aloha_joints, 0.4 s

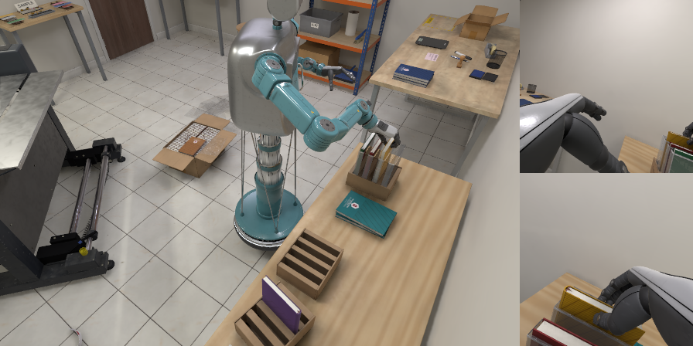R joints 68 44 -87 110 16 -73 112, 543 -178 244, 33 22 -92, 87 -46 20, 12, tips 15 33 124, 24 60 125, 8 60 125. L joints -40 32 8 138 59 -12 29, 336 207 292, 47 -78 -41, -88 -35 -33, 96, tips 15 12 123, 21 -106 124, 4 -106 125. Torso joints 441. Base. Camera 233 -1302 1093, -16 70 -70, 98 20 -2
[-0.703, 0.564, 0.146, 2.411, 1.034, -0.210, 0.502, 1.00, 0.015, 0.012, 0.123, 0.021, -0.106, 0.124, 0.004, -0.106, 0.125, 1.186, 0.770, -1.524, 1.925, 0.276, -1.274, 1.951, 0.12, 0.015, 0.033, 0.124, 0.024, 0.060, 0.125, 0.008, 0.060, 0.125, 0.441, 0.000, 0.000, 0.000]

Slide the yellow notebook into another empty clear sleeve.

[-0.704, 0.567, 0.144, 2.409, 1.036, -0.205, 0.500, 1.00, 0.015, 0.012, 0.123, 0.021, -0.106, 0.124, 0.004, -0.106, 0.125, 1.151, 0.756, -1.542, 1.888, 0.228, -1.242, 1.977, 0.00, 0.015, 0.033, 0.124, 0.024, 0.060, 0.125, 0.008, 0.060, 0.125, 0.442, 0.000, 0.000, 0.000]
